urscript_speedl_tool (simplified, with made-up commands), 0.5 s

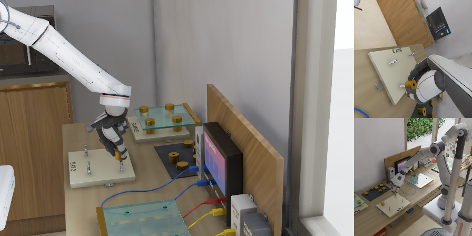R -217 736 1736, 28 94 22, -56 -2 83, 26, tips 22 42 176, 34 88 178, 9 91 178, -15 61 79, -31 60 72. Base. Camera 829, -1 34 94, 100 3 0

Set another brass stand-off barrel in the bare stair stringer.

speedl(in_tool([0.001, 0.008, 0.019, 0.02, 0.03, -0.01]), a=5)
rq_move(235)
set_thumb([0.000, 0.000, 0.000])
set_index([0.000, 0.000, 0.000])
set_middle([0.000, 0.000, 0.000])
set_ring([0.000, 0.000, 0.000])
set_little([0.000, 0.000, 0.000])
set_base([0.000, 0.000, 0.000])
